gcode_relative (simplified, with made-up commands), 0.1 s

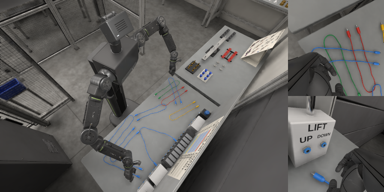R 476 -552 47, 35 10 -93, 18 -98 -3, 9, tips 14 24 91, 14 55 92, 5 36 62, -8 34 56, -18 33 50. L 369 343 136, 10 -93 -36, -29 -38 88, 10, tips 15 -23 90, 14 -56 92, 5 -37 62, -8 -34 55, -18 -33 50. Base. Camera 483 -466 1160, -21 42 -89, 88 48 2

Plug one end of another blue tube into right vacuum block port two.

T1 G91 G1 X0.3 Y0.2 Z-0.5 A0.0 B0.0 C0.0 S9.1
T2 G91 G1 X0.0 Y0.0 Z0.0 A0.0 B0.0 C0.0 S10.6
